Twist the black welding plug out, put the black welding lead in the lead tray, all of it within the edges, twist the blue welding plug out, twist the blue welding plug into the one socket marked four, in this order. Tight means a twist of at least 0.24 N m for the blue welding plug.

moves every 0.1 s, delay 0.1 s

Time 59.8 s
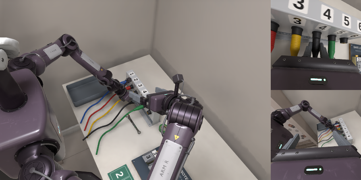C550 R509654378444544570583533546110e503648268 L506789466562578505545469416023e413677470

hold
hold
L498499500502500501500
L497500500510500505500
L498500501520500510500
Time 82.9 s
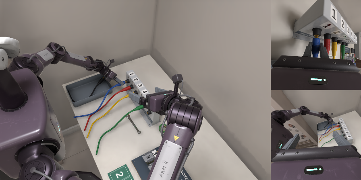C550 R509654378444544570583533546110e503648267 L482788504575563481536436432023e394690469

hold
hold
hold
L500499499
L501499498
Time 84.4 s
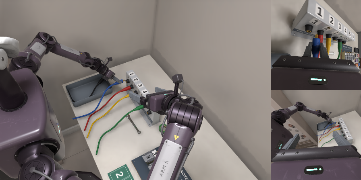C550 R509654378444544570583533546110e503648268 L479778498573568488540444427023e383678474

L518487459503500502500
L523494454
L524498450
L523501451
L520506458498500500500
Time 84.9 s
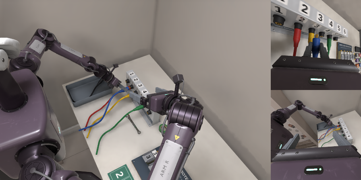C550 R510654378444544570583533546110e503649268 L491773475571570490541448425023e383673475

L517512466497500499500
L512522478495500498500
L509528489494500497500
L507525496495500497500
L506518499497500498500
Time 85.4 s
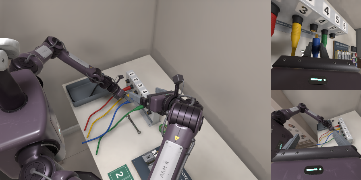C550 R510654378444544570583533546110e503649268 L499784462573566484539441429023e393683473

L505509501
L503503501
hold
L500499500
hold
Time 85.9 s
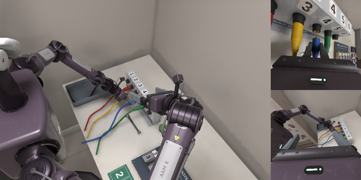C550 R510654378444544570583533546110e503649268 L501788463574565484538439430023e397687470

hold
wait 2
L498499499
hold
L498499499
hold
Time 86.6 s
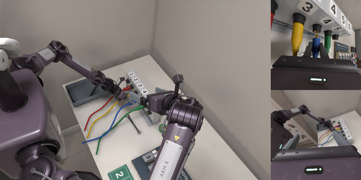C550 R510654378444544570583533546110e503649268 L501789463574565484538439430023e397687470

hold
L500498500
L501498501
L502498502
L502499502
L502499501500499500500
L502499501
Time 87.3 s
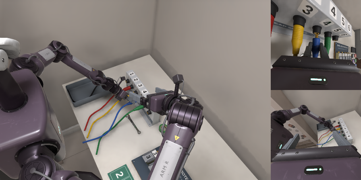C550 R510654378444544570583533546110e503649268 L502788464574565484538439430023e398688470

L502499501
L503499501
L505499502
L506498504
L505498503
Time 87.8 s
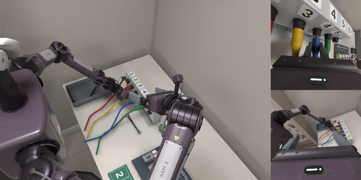C550 R509654378444544570583533546110e503649268 L505789465574565484538439430023e399688470

L504499502
hold
hold
hold
L501499501507499504500e508493501
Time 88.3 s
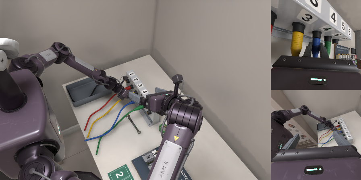C550 R509654378444544570583533546110e503649268 L506789466574565484538439430023e401689469

L500499501514499507500
L500500501519499510500
L500500501522499511500
L500500501522500512500
L499500501523500512500
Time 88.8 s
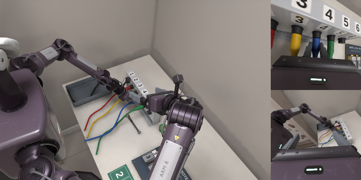C550 R509654378444544570583533546110e503648268 L506789466564577503545467417023e405684470

L499500501523499512500
L499499501523500512500
L499499501523500512500
L499499501523500512500
L499499501523500512500
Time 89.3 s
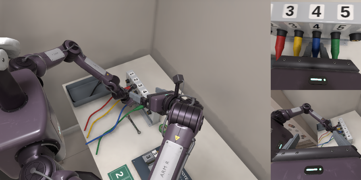C550 R510654378444544570583533546110e503648268 L505789467544581539547516413023e418684466

L499499501523500512500
L499499501519500510500
L499499500515500507511
L499499500508500504500
hold
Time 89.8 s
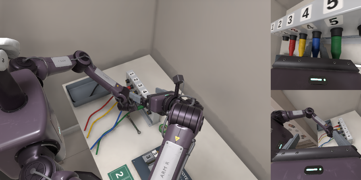C550 R510654377444544570583533546110e503648268 L505789468530569566540554426023e431691453

hold
hold
hold
L498500499499500499500
L498501500491500495500
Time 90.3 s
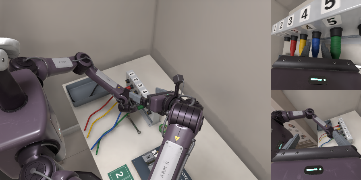C550 R510654378444544570583533546110e503648268 L505789468528567569539558428034e432691452

L498501500481500491500
L498500500474500487500
L498501499470500485500
L499500498468500483500
L500499497467500483500
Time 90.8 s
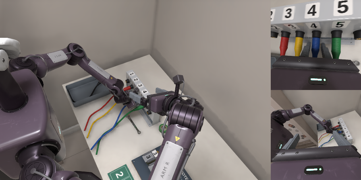C550 R510654378444543570583533546110e503649268 L505790467542580542547521414034e420684464

L501498497468501483500e471498512
L501498497469501483500
L500498498473501485500
L499498499480500489466
L498498499489500494500
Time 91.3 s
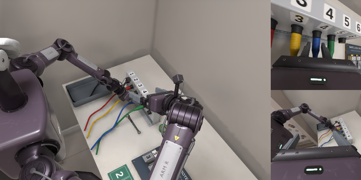C550 R510654378444544570583533546110e503649268 L506789466565576499544462419034e404685470

hold
L500499499499500499500
hold
hold
L499500500501500501500
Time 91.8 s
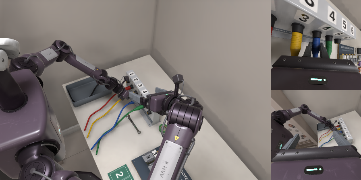C550 R509654378444544570583533546110e503649268 L506789466571569489540447426023e402686470

L499500500506500503500
L499500500512500506500
L499500500516500508500
L499500501518500509500
L498500501519500510500
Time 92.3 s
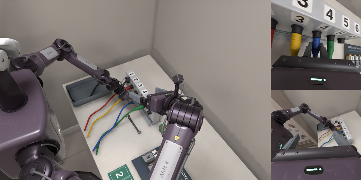C550 R510654378444544570583533546110e503649268 L506789466565576500544463418023e405684470

L498500501520500510500
L498500501520500510500
L498500501519500510500
L498500501517500509500
L498500501515500508500
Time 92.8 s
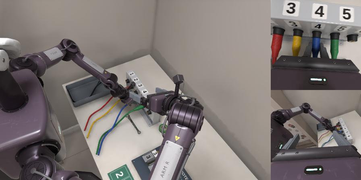C550 R510654378444544570583533546110e503649268 L505789467549582530548504412023e414683468

L498500501514500507500
L498500501514500507500e524505484
L498499501514500507500
L498499500513500506500
L498499500509500505500
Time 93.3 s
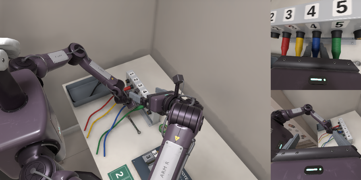C550 R510654378444544570583533546110e503648268 L505789467538578550545532417023e425685462

hold
hold
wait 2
L499499500502500501517
hold
hold
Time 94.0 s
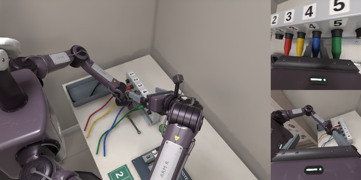C550 R510654378444544570583533546110e503649268 L505789467535575555544539419023e427686460

hold
L499499499
L498499499500500500500
L498498499
L497495498
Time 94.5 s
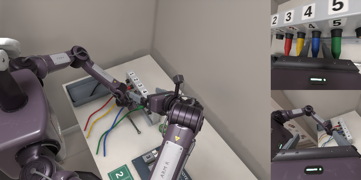C550 R510654378444543570583533546110e503649268 L505789467534575556543541420040e427686459

L495490494
L492485491499500499500
L490479489497500498503
L489473490493500496500
L488469493489500494512
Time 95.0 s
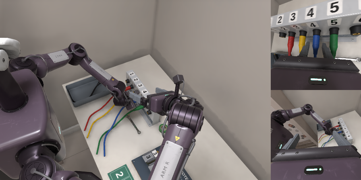C550 R510654378444543570583533546110e503649268 L502783463536576555544538419040e424683463

L487467497485499492500
L489468499483500492512
L491471500484500492500
L493477500488500494500
L496484499492500496500
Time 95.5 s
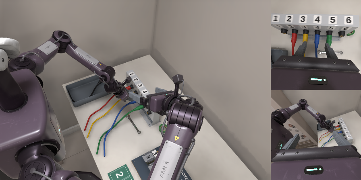C550 R509654378444543570583533546110e503649268 L497767461546581536547512413059e404673474

L498492499496500497500
L499497499498500499500
hold
hold
hold
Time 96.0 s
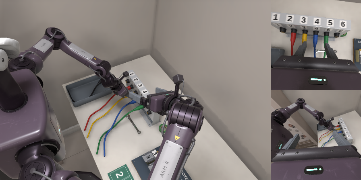C550 R510654378444544570583533546110e503648268 L496761461550582527548500412059e398671475

hold
hold
L498500500
hold
hold
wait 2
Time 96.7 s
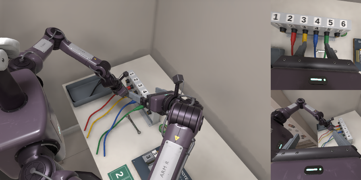C550 R510654378444544570583533546110e503648268 L495762461550582527548500412059e398671475

hold
hold
hold
hold
hold
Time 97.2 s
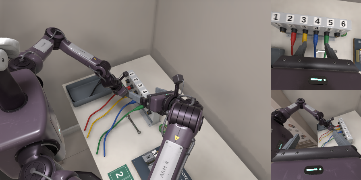C550 R510654378444544570583533546110e503648268 L495762461550582527548500412059e398671475

done
